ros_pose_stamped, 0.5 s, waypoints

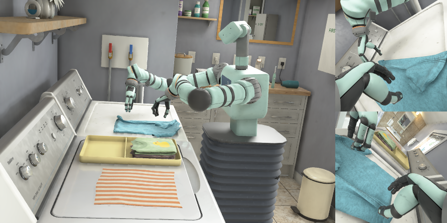R 571 -28 63, 2 4 -100, 23 97 4, 41, tips 13 12 104, 18 66 105, 4 67 106. L 418 58 62, 0 0 -100, -81 58 0, 31, tips 13 -19 104, 18 -62 105, 4 -63 105. Base. Camera 578 1731 529, -11 -96 -26, -99 9 8
right_pose: {position: {x: 0.5713, y: -0.0278, z: 0.0626}, orientation: {x: 0.117, y: 0.993, z: 0.020, w: 0.006}}
right_gripper: {position: 0.0414}
right_thumb: {thumb_x: 0.0126, thumb_y: 0.0124, thumb_z: 0.1044}
right_index: {index_x: 0.0178, index_y: 0.0663, index_z: 0.1055}
right_middle: {middle_x: 0.0037, middle_y: 0.0666, middle_z: 0.1055}
left_pose: {position: {x: 0.4178, y: 0.0579, z: 0.0623}, orientation: {x: 0.456, y: -0.890, z: 0.001, w: 0.001}}
left_gripper: {position: 0.0314}
left_thumb: {thumb_x: 0.0128, thumb_y: -0.0188, thumb_z: 0.1041}
left_index: {index_x: 0.0178, index_y: -0.0621, index_z: 0.1051}
left_middle: {middle_x: 0.0038, middle_y: -0.0634, middle_z: 0.1052}
base: {forward: 0.0000, left: 0.0000, turn_left: 0.000}

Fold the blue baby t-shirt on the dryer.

right_pose: {position: {x: 0.5100, y: -0.0420, z: 0.0757}, orientation: {x: 0.156, y: 0.988, z: 0.000, w: 0.001}}
right_gripper: {position: 0.0417}
right_thumb: {thumb_x: 0.0127, thumb_y: 0.0122, thumb_z: 0.1045}
right_index: {index_x: 0.0178, index_y: 0.0666, index_z: 0.1055}
right_middle: {middle_x: 0.0037, middle_y: 0.0667, middle_z: 0.1055}
left_pose: {position: {x: 0.4929, y: 0.1166, z: 0.0762}, orientation: {x: 0.326, y: -0.945, z: 0.001, w: 0.001}}
left_gripper: {position: 0.0339}
left_thumb: {thumb_x: 0.0128, thumb_y: -0.0156, thumb_z: 0.1042}
left_index: {index_x: 0.0178, index_y: -0.0629, index_z: 0.1052}
left_middle: {middle_x: 0.0038, middle_y: -0.0623, middle_z: 0.1053}
